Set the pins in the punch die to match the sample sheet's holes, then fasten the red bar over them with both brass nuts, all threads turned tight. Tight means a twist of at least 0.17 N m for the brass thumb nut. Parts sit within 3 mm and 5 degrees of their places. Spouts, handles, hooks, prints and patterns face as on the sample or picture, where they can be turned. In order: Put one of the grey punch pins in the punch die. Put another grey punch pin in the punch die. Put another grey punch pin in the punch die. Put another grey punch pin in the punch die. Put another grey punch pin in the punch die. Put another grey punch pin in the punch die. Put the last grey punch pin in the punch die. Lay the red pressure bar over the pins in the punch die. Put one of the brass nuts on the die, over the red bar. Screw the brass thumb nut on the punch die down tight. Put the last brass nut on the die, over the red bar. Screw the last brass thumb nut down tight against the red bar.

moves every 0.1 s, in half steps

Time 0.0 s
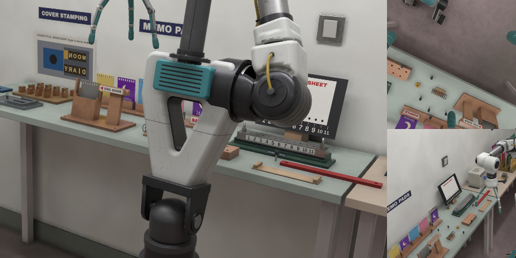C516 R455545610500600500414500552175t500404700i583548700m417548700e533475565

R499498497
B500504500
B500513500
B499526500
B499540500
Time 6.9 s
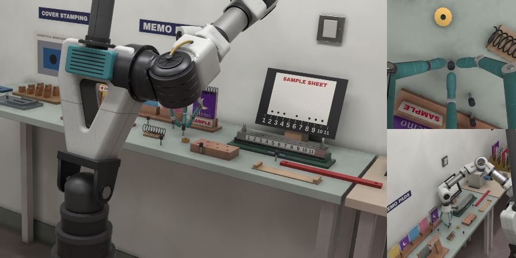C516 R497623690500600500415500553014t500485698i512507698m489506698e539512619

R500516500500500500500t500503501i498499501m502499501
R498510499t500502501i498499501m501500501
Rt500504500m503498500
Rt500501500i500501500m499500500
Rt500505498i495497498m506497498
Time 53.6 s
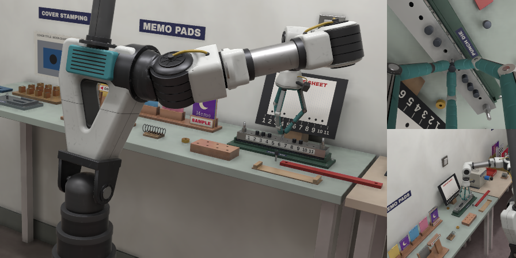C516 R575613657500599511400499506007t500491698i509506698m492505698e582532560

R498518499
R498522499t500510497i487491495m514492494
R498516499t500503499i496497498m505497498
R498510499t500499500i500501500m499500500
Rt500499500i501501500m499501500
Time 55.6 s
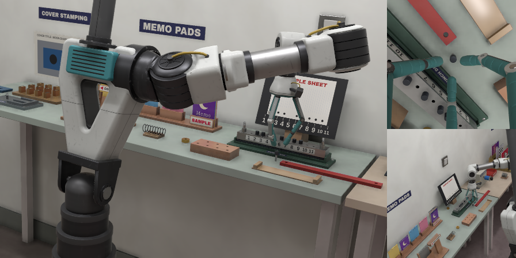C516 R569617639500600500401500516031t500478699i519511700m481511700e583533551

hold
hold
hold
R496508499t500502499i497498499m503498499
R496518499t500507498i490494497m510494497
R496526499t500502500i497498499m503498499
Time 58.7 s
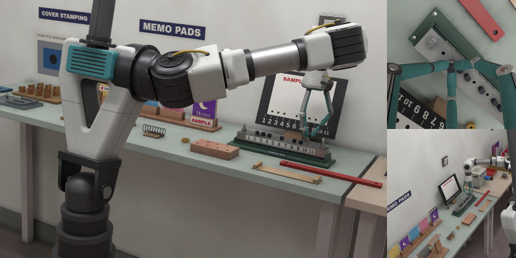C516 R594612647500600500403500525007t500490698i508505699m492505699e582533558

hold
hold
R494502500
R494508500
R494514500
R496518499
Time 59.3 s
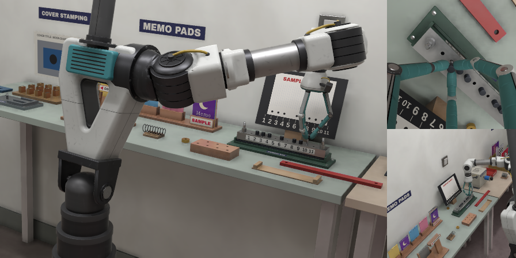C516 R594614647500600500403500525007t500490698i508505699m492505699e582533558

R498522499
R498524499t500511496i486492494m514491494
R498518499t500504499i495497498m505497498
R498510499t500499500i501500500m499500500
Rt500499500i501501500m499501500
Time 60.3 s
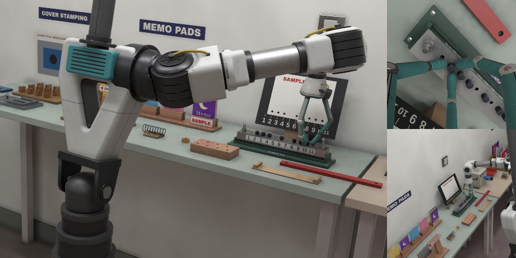C516 R594618647500600500403500525017t500485699i512507699m487508699e583535558

R496490499i503501500m498501500
R497476497500498500500
R498460495500488500500t500499500
R501450490500474500500t500499501
R504448482500460500500t500493501i506503501m494503501
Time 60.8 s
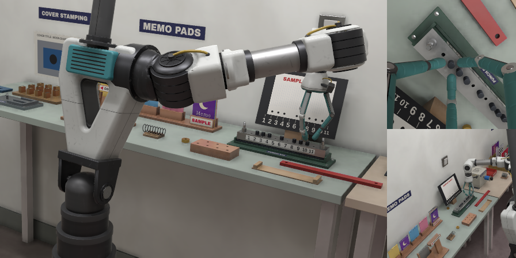C516 R594612646500600500401500517021t500483699i515508699m485509699e583534557

R506454472500454500500t500488500i511506500m489506500
R508468460500450500500t500488500i511507500m489506500
R511480453500450500500i507504500
R512494449500448500500e503510456
R512504449498450499500
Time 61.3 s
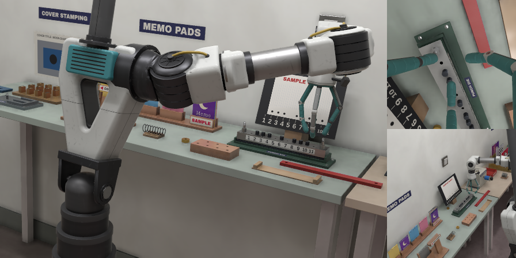C516 R596608638500600500402500482048t500469699i527515700m473515699e583534550

R512514449498450499500
R511518451500450500500
R513522452500450500500
R513524452500450500500
R511524453500450500500
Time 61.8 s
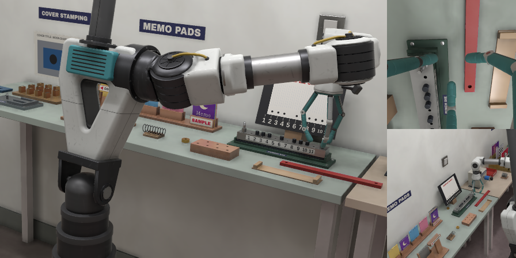C516 R600612628500600500414500449048t500469699i527515700m473515699e583538540

R511524453500450500500
R511524453501448498500
R512526455501448498500
R512526455501450498500
R512526455500450500500
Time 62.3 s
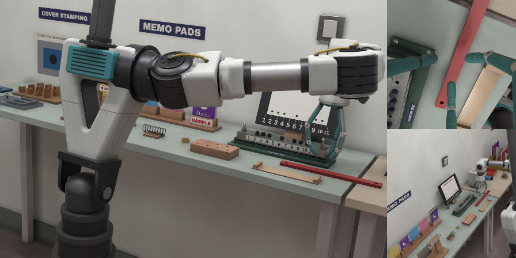C516 R602618618500600501438500422048t500469699i527515700m473515699e583544531

R509526458500458500500
R507528464
R503524474
R502514484498496499500
hold
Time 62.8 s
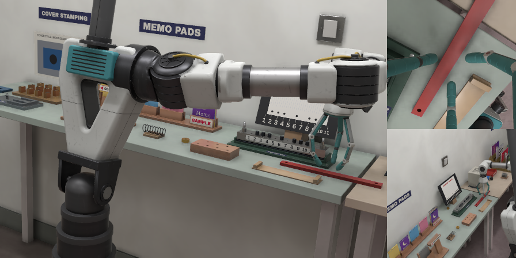C516 R604623612500600500451500413048t500469699i527515700m473515699e582548525

hold
hold
R497506501
R497518501e502498501
R496526501
R496528499
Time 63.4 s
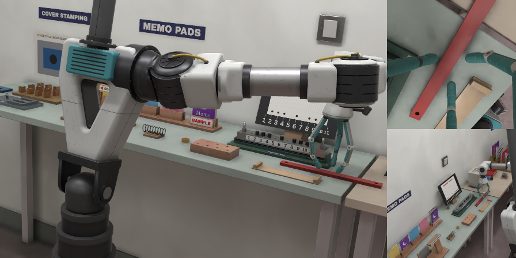C516 R604626612500600500451500413048t500469699i527515700m473515699e582547526

R496526499
R498522499t500503500i497499500m502499500
R498514499t500508500i493496500m507496500
R498506499t500512500i489494500m510494500
R496502499t500506500i495497500m506497500
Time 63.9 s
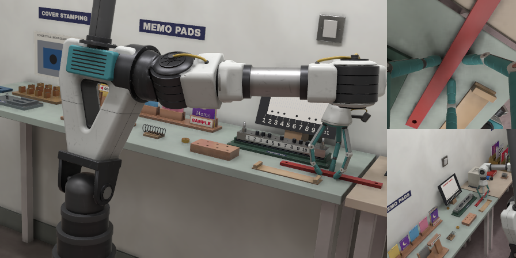C516 R604630612500600500451500413035t500477700i520512700m479512700e582548526

Rt500504498i494496498m505497498
Rt500510496i488492495m512492495
Rt500516495i482488493m517488493
Rt500516495i485489494m514489494
Ri489488496m511489496
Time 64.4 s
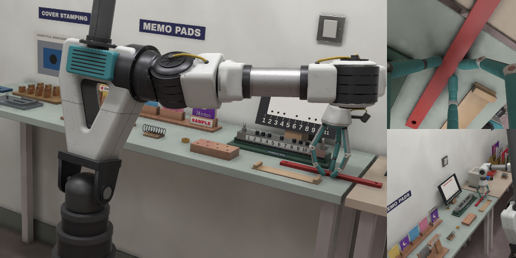C516 R604630613500600500451500413024t500478699i512510697m487510697e582548526

R496490499i492488496m508488496
R496476501t500516496i488489495m513490495
R490452511
R480426527503500499500
R463412550m508490496
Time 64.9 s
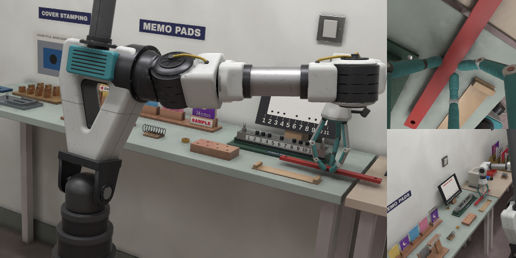C516 R603625614500600500451500413021t500478699i510510697m491511697e583547527

R445414576e504454559
R430428596503500499500i490488495m506489496e506448585
R420444611i490489495m509490496e503448597
R416456616503502499500e500454606
R415464618503502499500e495456609
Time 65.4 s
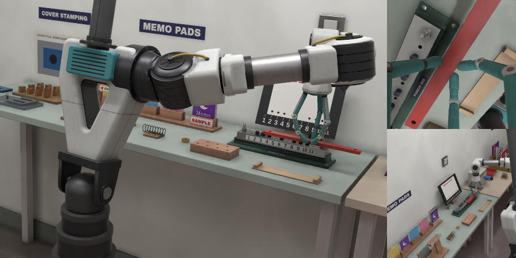C516 R590612633501600501451502413021t500478699i510510697m491510697e583537543

R419468613
R422474606503500499500
R435484587503500499500
R452496563
R471502539
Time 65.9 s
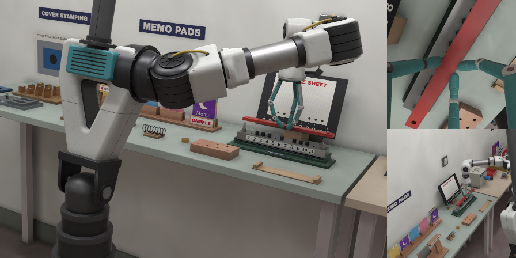C516 R576608653502600502450503413021t500478699i510510697m491510697e581531563

R485502518
hold
hold
hold
R497500497503498499500
R496502494505498498500
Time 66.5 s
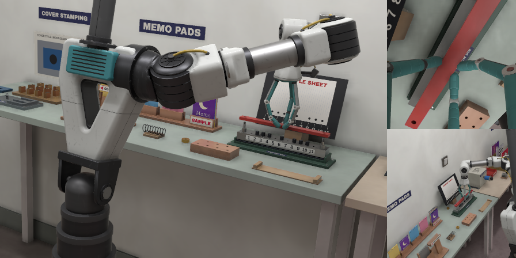C516 R575609656502600503450504413021t500478699i510510697m491510697e581531565

R496506494
R497506497
R498510499
R497512501
R496516499
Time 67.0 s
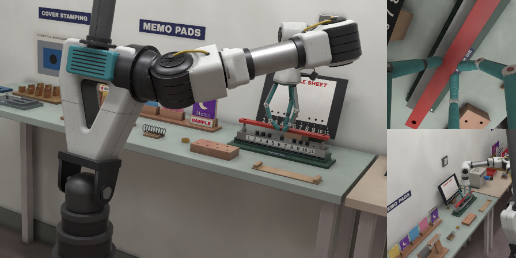C516 R575611656503600505451506413021t500478699i510510697m491510697e581532563

R496518499
R496520499
R498518499
R498512499
hold
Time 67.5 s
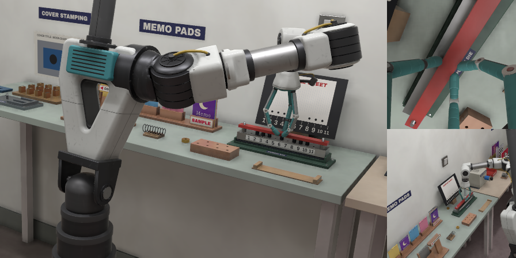C516 R575615656503600505451506413021t500478699i510510697m491510697e582534563

hold
hold
R496498499t500512497i492492497m507492497
Rt500504499i497497499m502497499
Rt500499500i501500500m499500500
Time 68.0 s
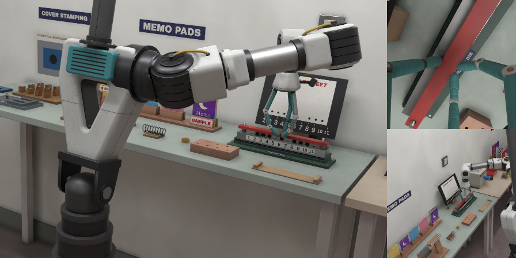C516 R575616656503600505451506413022t500476699i510511697m490511697e582534563

Rt500499500i502501500m499501500
Rt500499500i502501500m498501500
Rt500498500i502501500m498501500
Rt500495500i507503501m492503501
Rt500492500i512504502m488504502
Rt500495500i512503502m488503502
Rt500499500i508501501m492501501
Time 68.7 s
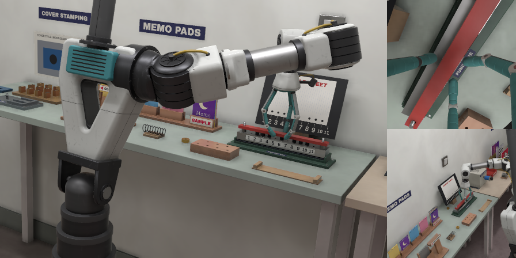C516 R575616656503600505451506413045t500468699i522515699m478515699e582534563

Rm496500501
Ri502500500
Rm499500500
Rm499500500
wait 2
R489486500
R477474505500496500500
R452466508498484499500e492482516
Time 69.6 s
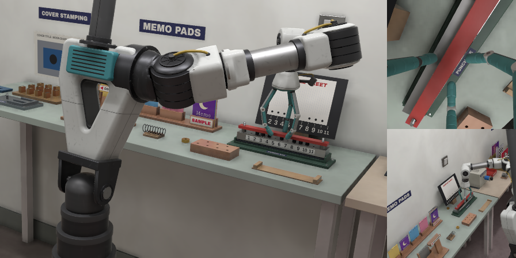C516 R574614656503600505451506413049t500469699i526515699m473515699e582533564

R429468515496470499500t500502500i498499500m502499500e490480528
R411476517496458499500t500505500i496498500m504498500e486478538
R401482520496454499500
R398488519498452499500t500503499i496498499m504498499
R398492519498450499500t500508498i490494497m511494497
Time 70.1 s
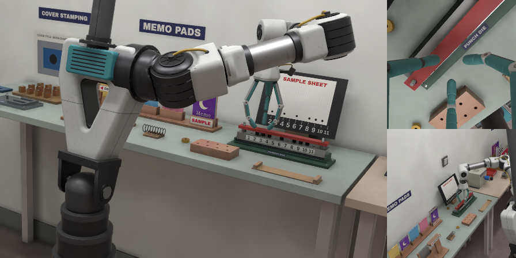C516 R557610659503600504475504403039t500474699i522513699m478513699e579528571

R397498520498450499500t500502500i498498500m503498500
R397500520498450499500t500506499i493496499m507496499
R397504520497452501500t500496501i506503502m494503502
R398510519497452501500t500496501e479498558
R400514519497452501500e475498563
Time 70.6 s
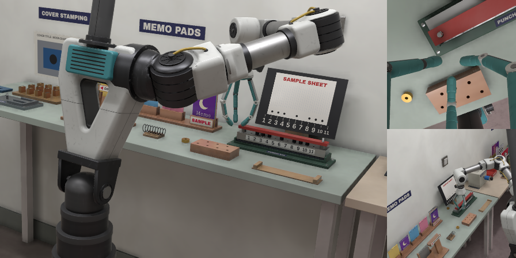C516 R537611664502600503510502401035t500475699i520512699m480512699e575527583

R400518519497450501500
R402522518497450501500
R402526518497452501500
R402528518497452501500
R402530518500452500500
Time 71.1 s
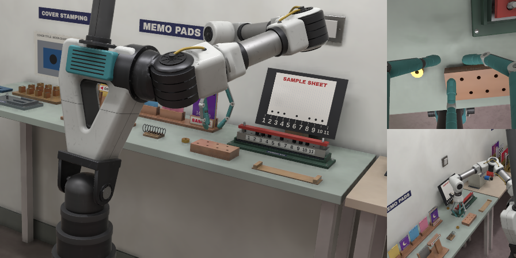C516 R517616668501600501543500410038t500474699i522513699m478512700e569528597

R407532517499452502500
R412532515499456502500e465514557
R428528512499470502500e467514550
R448524509500484500500
R471514504
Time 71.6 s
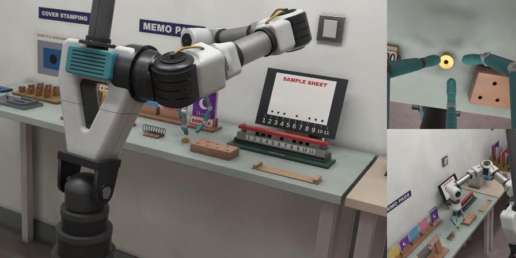C516 R501622671500600500566500425038t500474699i522513699m478512700e561531608

R487506502
hold
hold
R496508501
R496518501
R496526501
